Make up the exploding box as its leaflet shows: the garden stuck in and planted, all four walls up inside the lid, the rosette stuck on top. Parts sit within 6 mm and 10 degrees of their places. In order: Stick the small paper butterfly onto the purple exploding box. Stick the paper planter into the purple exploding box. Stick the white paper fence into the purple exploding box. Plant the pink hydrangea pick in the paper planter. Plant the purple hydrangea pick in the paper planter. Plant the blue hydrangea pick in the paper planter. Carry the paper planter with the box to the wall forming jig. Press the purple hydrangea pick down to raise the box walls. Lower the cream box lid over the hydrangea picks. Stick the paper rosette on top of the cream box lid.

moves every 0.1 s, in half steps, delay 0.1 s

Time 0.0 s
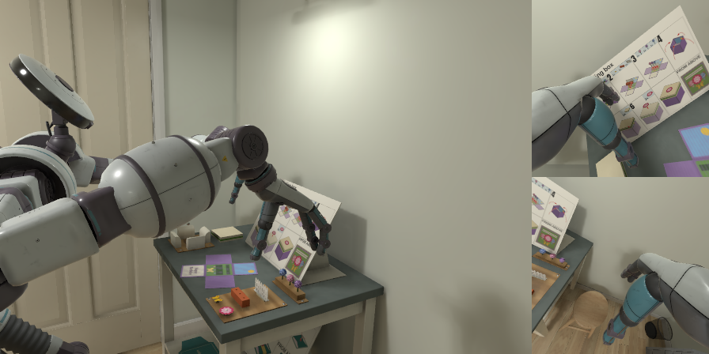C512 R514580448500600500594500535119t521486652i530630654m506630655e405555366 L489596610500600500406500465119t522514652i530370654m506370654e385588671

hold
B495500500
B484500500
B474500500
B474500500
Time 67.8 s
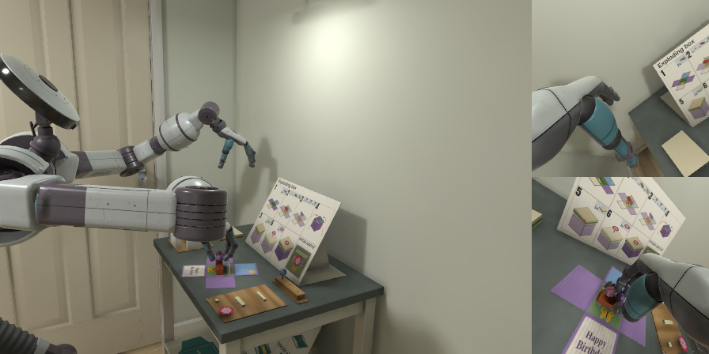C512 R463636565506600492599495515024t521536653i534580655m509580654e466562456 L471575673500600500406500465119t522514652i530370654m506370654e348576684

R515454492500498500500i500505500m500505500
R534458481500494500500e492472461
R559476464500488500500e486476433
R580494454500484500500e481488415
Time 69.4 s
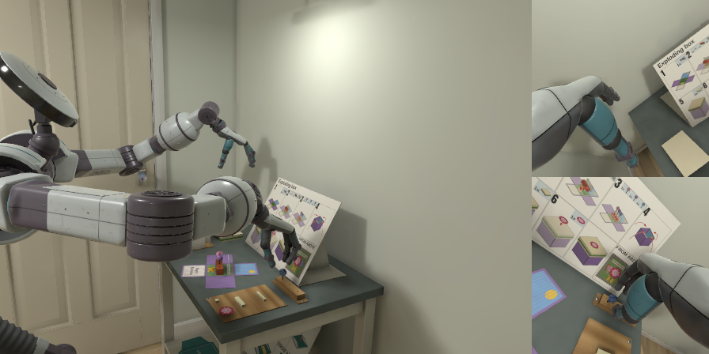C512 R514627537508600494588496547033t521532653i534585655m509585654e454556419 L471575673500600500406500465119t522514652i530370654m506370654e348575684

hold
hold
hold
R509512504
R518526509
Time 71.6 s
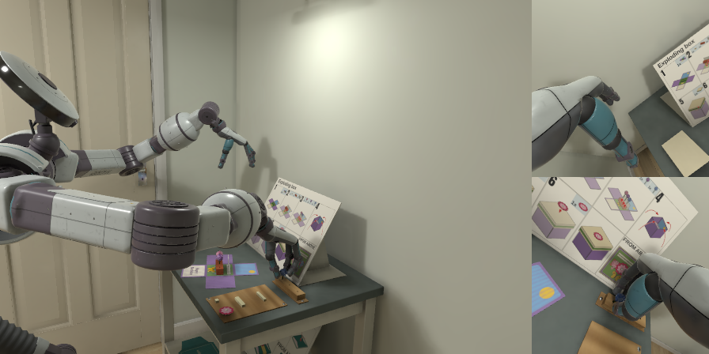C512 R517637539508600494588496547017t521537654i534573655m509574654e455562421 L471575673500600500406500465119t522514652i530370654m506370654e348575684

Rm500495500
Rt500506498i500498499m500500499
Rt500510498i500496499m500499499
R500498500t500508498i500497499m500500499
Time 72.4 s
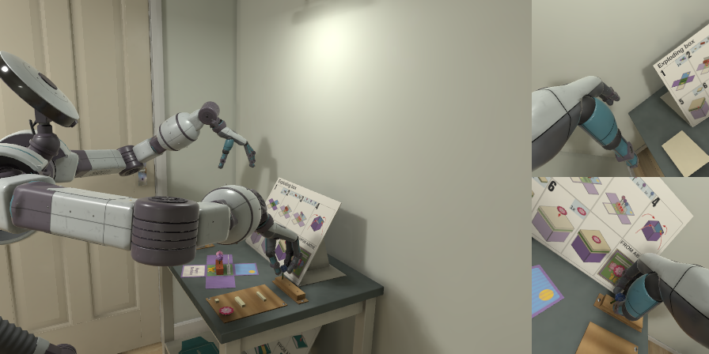C512 R518635539508600494588496547014t521539653i534574655m509573654e455560421 L472575673500600500406500465119t522514652i530370654m506370654e348575684

R493446501e497476496
R481440506500502500500e497472496
R455460514500508500500
R433480523500514500500
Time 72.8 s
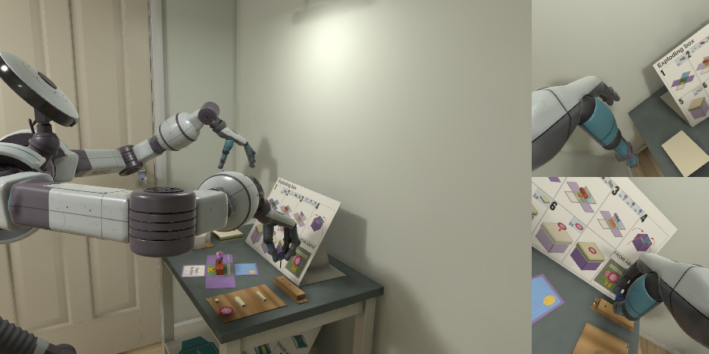C512 R515622540508600494589495546013t521539653i534573655m509572654e455555420 L472575673500600500406500465119t522514652i530370654m506370654e347574684

R416498531499518502500
R407500535499520502500t501506499i499496499e517492535
R405500536500518500500m500497499e518492544
R403500535498518499500t501507499e520492550
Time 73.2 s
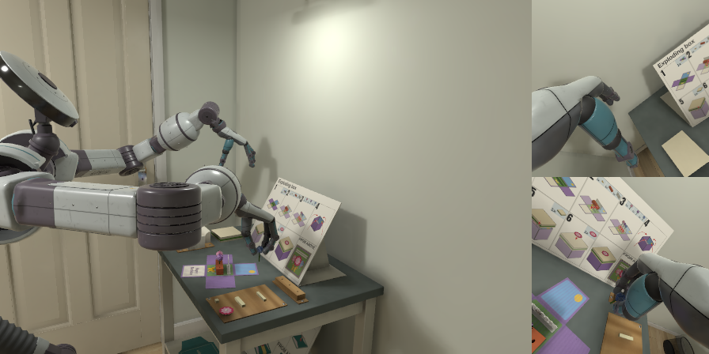C512 R496621546507600494594495534013t521539653i534573655m509572654e456554425 L472575673500600500406500465119t522514652i530370654m506370654e347575684

R404502533497518501500e522494560
R404504533499518502500e522498564
R416504531499518502500
R431506527497516501500
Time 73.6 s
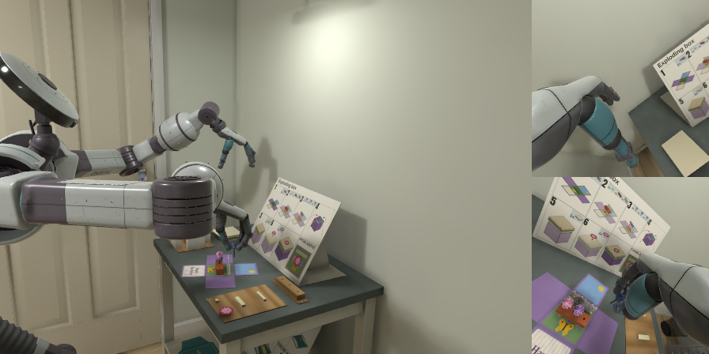C512 R477621552506600493597495522013t521539654i534573655m509572654e461553436 L471575673500600500406500465119t522514652i530370654m506370654e348575684

R446522520
R455534516499502502500
R468536511e506514529
R479532507t501504499m500499499
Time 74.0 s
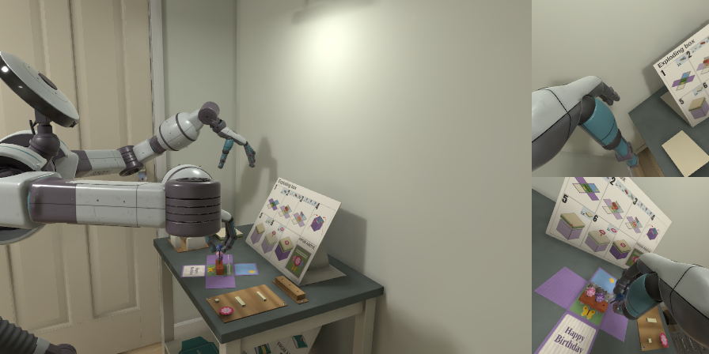C512 R464626557505600492599496515013t521539654i534573655m509572654e464556446 L471575673500600500406500465119t522514652i530370654m506370654e348575684

R489518504
hold
R499500502
hold
hold
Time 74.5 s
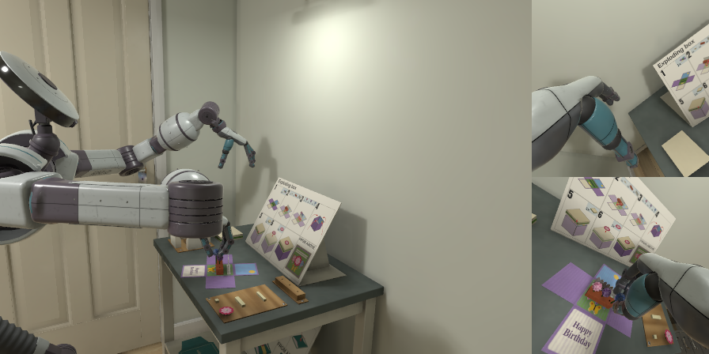C512 R462629558505600492599496515013t521539654i534573655m509572654e464557449 L471575673500600500406500465119t522514652i530370654m506370654e348575684

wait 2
R504504500
R508508502
R509508504
R509508504
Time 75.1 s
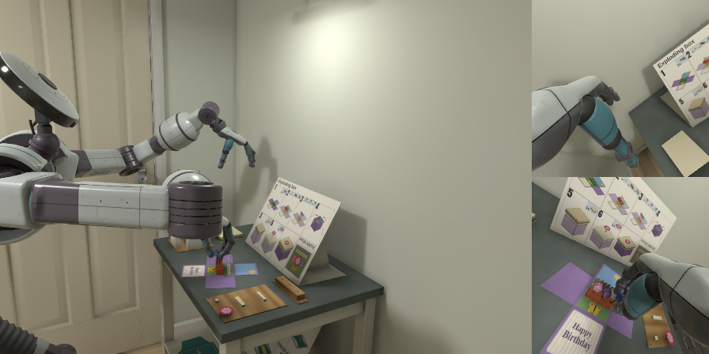C512 R462630558505600492599496515013t521539654i534573655m509572654e464558449 L471575673500600500406500465119t522514652i530370654m506370654e348575684

R507508503
R504506500
R504504497
R504504497
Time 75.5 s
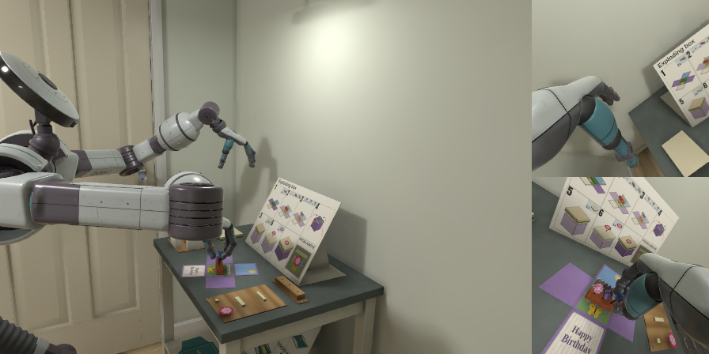C512 R464632559505600492599496515013t521539654i534573655m509572654e464559449 L471575673500600500406500465119t522514652i530370654m506370654e348575684

R503506499
R503506499
R501506498
R501504498
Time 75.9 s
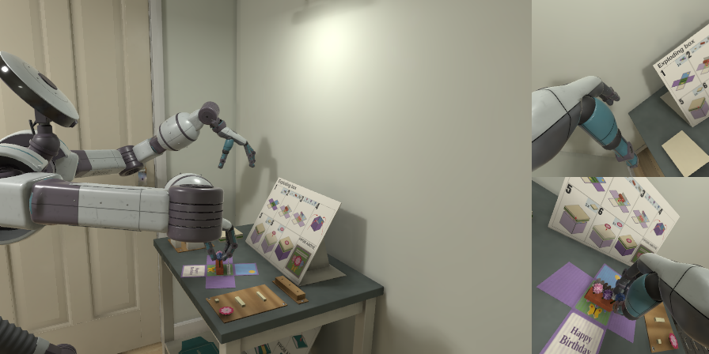C512 R465633558505600492599496515013t521539654i534573655m509572654e464560448 L472575673500600500406500465119t522514652i530370654m506370654e348575684

R500504500
R500504500
hold
hold
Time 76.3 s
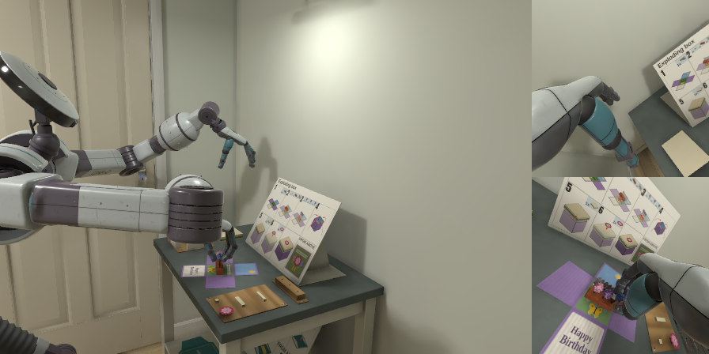C512 R465634558505600492599496515013t521539654i534573655m509572654e464560448 L471575673500600500406500465119t522514652i530370654m506370654e348575684

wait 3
R500504500
R500510500
R500512500
R500510500
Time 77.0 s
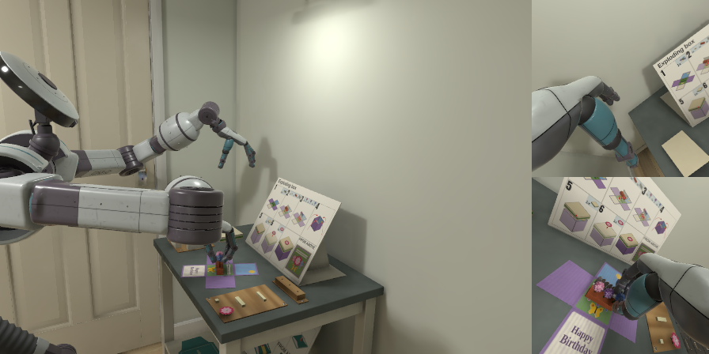C512 R465635558505600492599496515013t521539654i534573655m509572654e464561448 L471575673500600500406500465119t522514652i530370654m506370654e348575684

R500506500
R500504500
hold
hold
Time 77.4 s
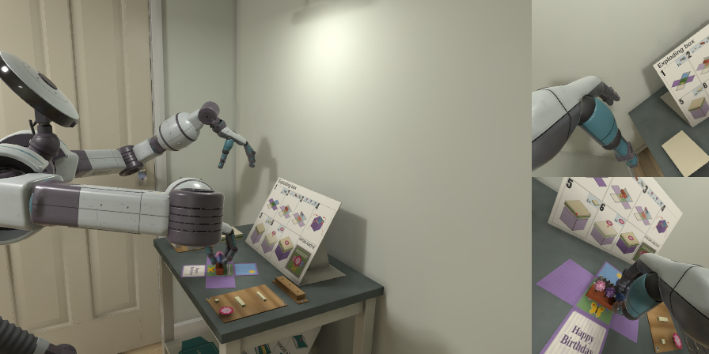C512 R465636558505600492599496515013t521539654i534573655m509572654e464562448 L471575673500600500406500465119t522514652i530370654m506370654e348575684

Rt500504499i499497499m500499500
Rt500501500i500499500m500499500
R497500501t500499500i500501500m500501500
hold
Rt500499500i500501500m500501500
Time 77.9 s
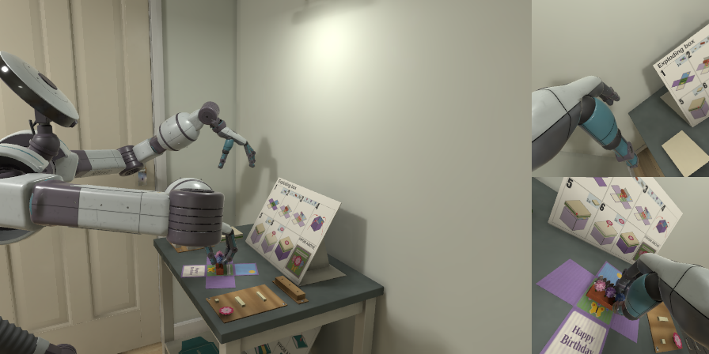C512 R465636558505600492599496515015t521538654i534574655m509573654e464562448 L472575673500600500406500465119t522514652i530370654m506370654e348575684

Rt500499500i500501500m500502500
Rt500497500i500503500m500504500
Rt500496500i500504500m500504500
Rt500498500i500504500m500504500
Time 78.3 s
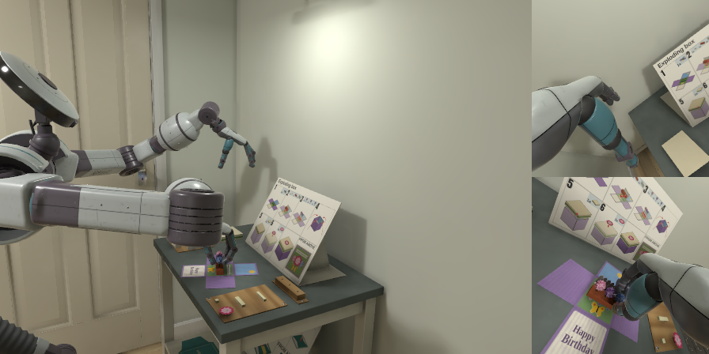C512 R464636558505600492599496515018t521536654i534576655m509575654e464562449 L471575673500600500406500465119t522514652i530370654m506370654e348575684

Rt501501500
hold
hold
R498500499m500501501
hold
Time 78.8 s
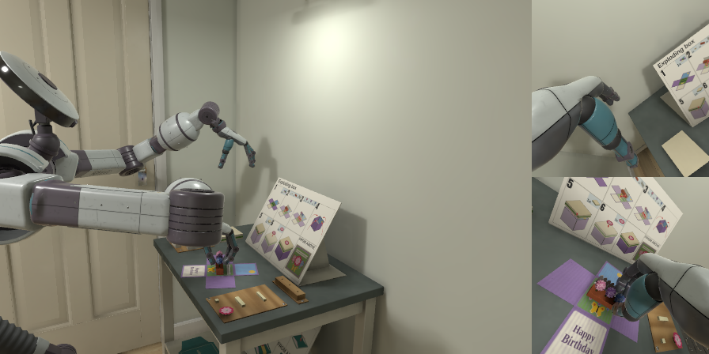C512 R464636558505600492599496515023t521536654i534580655m509579654e464562449 L471575673500600500406500465119t522514652i530370654m506370654e348575684

hold
hold
R501482503t500498500i500502500m500502500e500482504
R500466504500498500500t500495500i500506500m500506500
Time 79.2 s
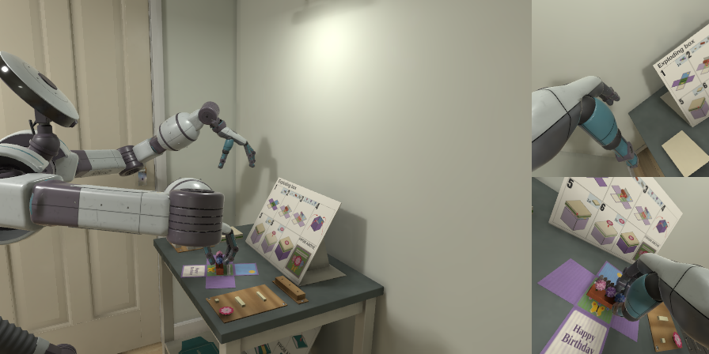C512 R464636558505600492599496515023t522536654i534580655m509580655e464562449 L472575673500600500406500465119t522514652i530370654m506370654e348575684

R499472506500486500500t500491500i500509500m500509500
R498490504499474502500t500489500i500511500m500511500
R499496502501466503500t500489500i500511500m500511500
R502498501502464501500t500489500i500511500m500511500e489492455
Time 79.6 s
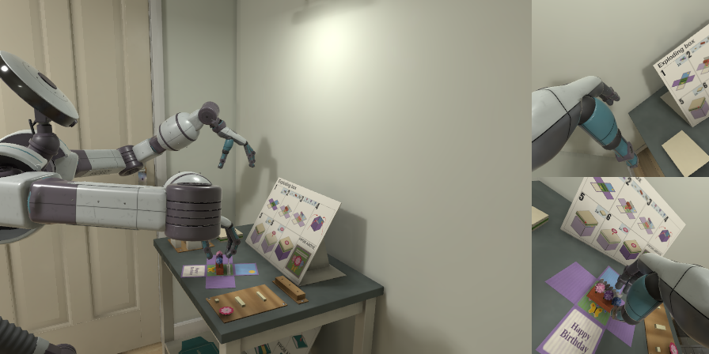C512 R464631560506600492596497529044t521526654i534590655m509591655e464558446 L471575673500600500406500465119t522514652i530370654m506370654e347575684

R501498503502464501500t500489500i500511500m500511500
R501498503501464503500t500488500i500511500m500511500
R501498503503462504500t500488500i500511500m500511500
R501498503503462504500t500488500i500511500m500511500e486492455
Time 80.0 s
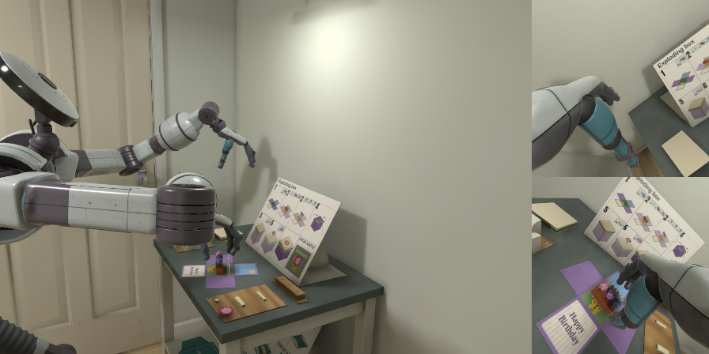C512 R464631560506600494584498554072t521512654i534604655m509605655e461557438 L471575673500600500406500465119t522514652i530370654m506370654e347575684

R501498503503464504500t500490499i500510499m500510499
R500498504503464504500
R500500504501464503500i500503500
R502500505501464503500e491492478
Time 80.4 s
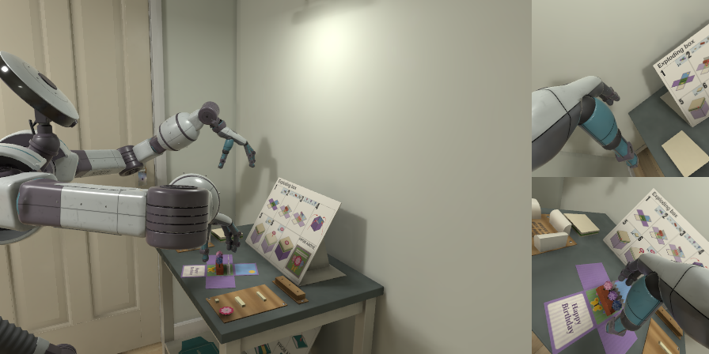C512 R464631561505600497569499573094t521501653i534615654m509615654e459556430 L471575673500600500406500465119t522514652i530370654m506370654e348575684

R502498505503464504500
R500498504503462504500
R501500503501462503500
R500500504500464504500e497484492
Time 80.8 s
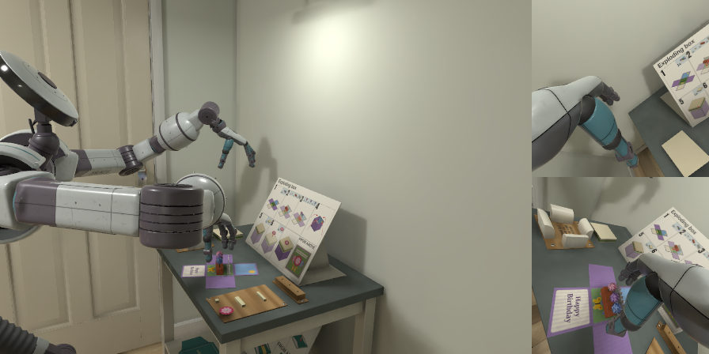C512 R464630562504600499542499591095t521500653i534616655m509616654e457554426 L471575673500600500406500465119t522514652i530370654m506370654e347574684

R502498505500464504500
R502498505501464503500
R500498504503464504500
R500500504502464505500e503498508
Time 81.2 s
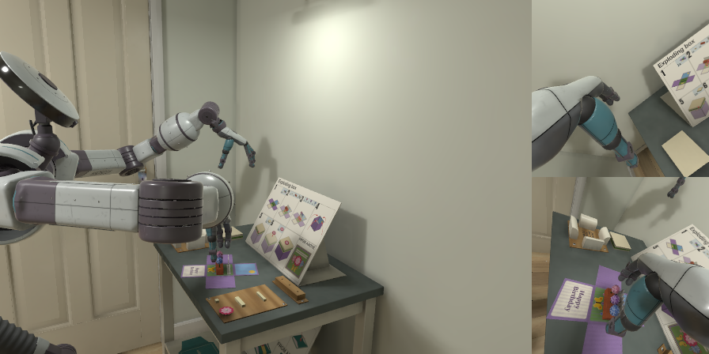C512 R464630564503600500516499599095t521500653i534616655m509616654e457552426 L471575673500600500406500465119t522514652i530370654m506370654e348575684

R500500504500466504500
R499498506501468503500
R500500504501476503500
R501498503501486503500
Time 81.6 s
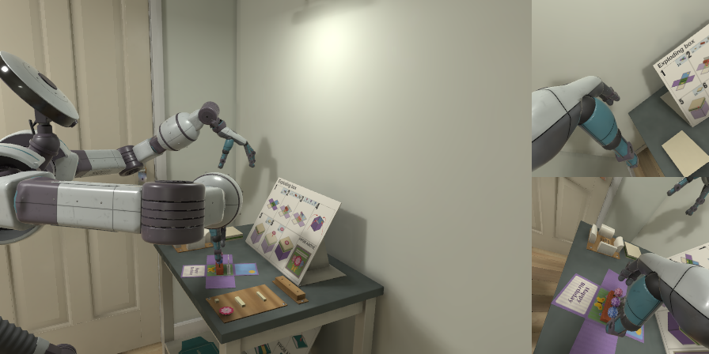C512 R463630565501600502491498600095t521500653i534616655m509616654e458553427 L471575673500600500406500465119t522514652i530370654m506370654e348575684

R500500500500492500500
R500502500500494500500
hold
hold
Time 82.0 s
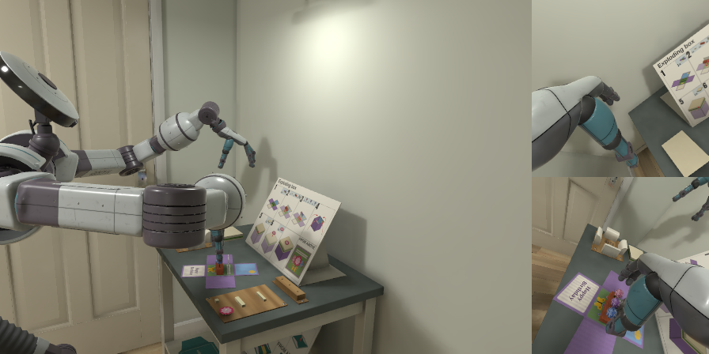C512 R464630565500600502485498599095t521500653i534616655m509616654e458555428 L471575673500600500406500465119t522514652i530370654m506370654e348575684

hold
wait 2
R504512500500502500500
R506526501e503504508
R504534500
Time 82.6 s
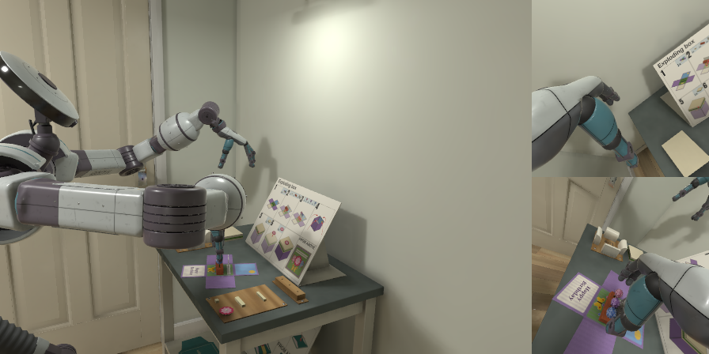C512 R464631565500600502485498599095t521500653i534616655m509616654e458555428 L471575673500600500406500465119t522514652i530370654m506370654e348575684

R503534499
R500534500
R500534500
R500530500
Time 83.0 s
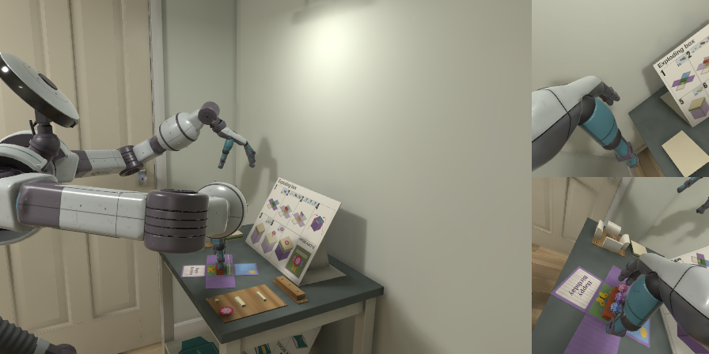C512 R465638565500600502486498599095t521500653i534616655m509616654e459558429 L472575673500600500406500465119t522514652i530370654m506370654e348575684

R500526500
hold
R500504500
hold
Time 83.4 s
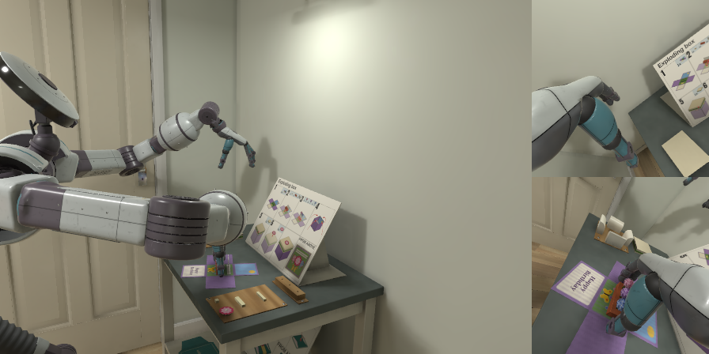C512 R465644565500600502486498599095t521500653i534616655m509616654e459561430 L472575673500600500406500465119t522514652i530370654m506370654e348575684

hold
Rt500505500i500497500m500496500
Rt500506500i500495500m500495500
Rt500506500m500495500
Rt500506500i500495500m500495500
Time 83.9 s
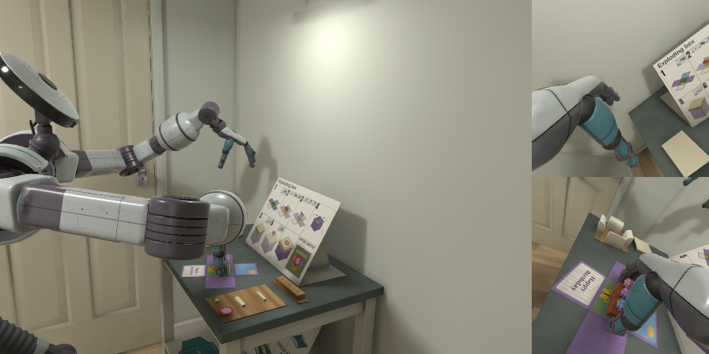C512 R465644565500600502486498599089t521504653i534613655m509613654e459561430 L472575673500600500406500465119t522514652i530370654m506370654e348575684

Rt500506500i500495500m500495500
Rt500505500i500495500m500495500
Rt500505500i500495500m500495500
Rt500500501i500495500m500495500
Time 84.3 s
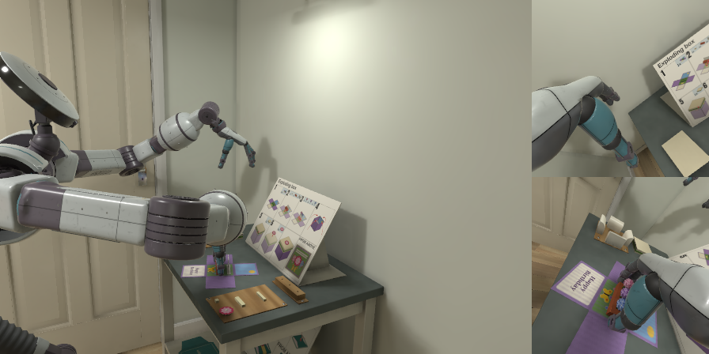C512 R465644565500600502486498599077t521510653i534607655m509607654e459561430 L471575673500600500406500465119t522514652i530370654m506370654e348575684

Rt500502500i499500500m500499500
Rt500507500i499499500m500499500
Rt501513500i499497500m500498500
Rt501513500i500495500m500495500
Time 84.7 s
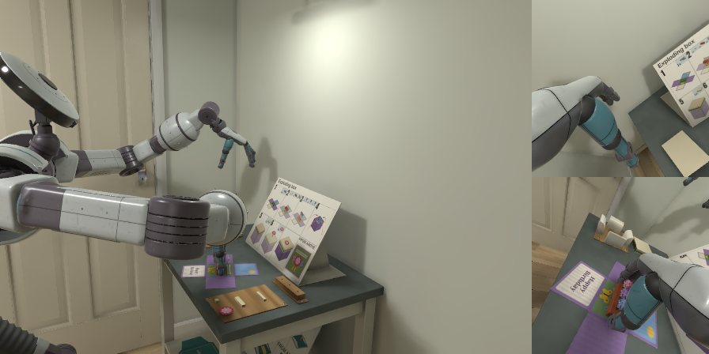C512 R465643565500600502486498599075t521511653i533606655m509606654e459561430 L471575673500600500406500465119t522514652i530370654m506370654e348575684

R500492500i500493500m500494499
R500480500m500493499e499482497
R500462500t500511499
R499444502
